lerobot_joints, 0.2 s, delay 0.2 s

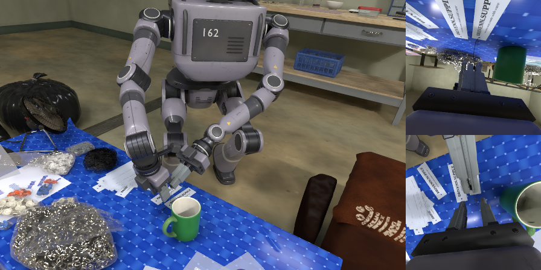R joints 60 16 -48 29 65 -91 56, 543 -256 431, -22 25 -94, 78 62 -2, 32. L joints 54 -14 -94 44 10 -13 55, 517 -217 444, 52 -70 -48, 80 60 0, 4. Torso joints 46. Camera 1181 -297 996, -84 21 -49, 20 98 7
{"right_j1.pos": 60.5, "right_j2.pos": 16.3, "right_j3.pos": -48.5, "right_j4.pos": 28.6, "right_j5.pos": 64.7, "right_j6.pos": -90.8, "right_j7.pos": 56.0, "right_grip.pos": 34, "left_j1.pos": 53.7, "left_j2.pos": -13.5, "left_j3.pos": -94.2, "left_j4.pos": 44.2, "left_j5.pos": 10.5, "left_j6.pos": -12.7, "left_j7.pos": 55.0, "left_grip.pos": 4, "t1.pos": 46.2}

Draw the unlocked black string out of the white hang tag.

{"right_j1.pos": 61.4, "right_j2.pos": 27.4, "right_j3.pos": -49.7, "right_j4.pos": 44.3, "right_j5.pos": 68.8, "right_j6.pos": -99.2, "right_j7.pos": 55.8, "right_grip.pos": 43, "left_j1.pos": 61.1, "left_j2.pos": -14.6, "left_j3.pos": -98.2, "left_j4.pos": 46.7, "left_j5.pos": 20.4, "left_j6.pos": -15.7, "left_j7.pos": 54.3, "left_grip.pos": 0, "t1.pos": 46.6}
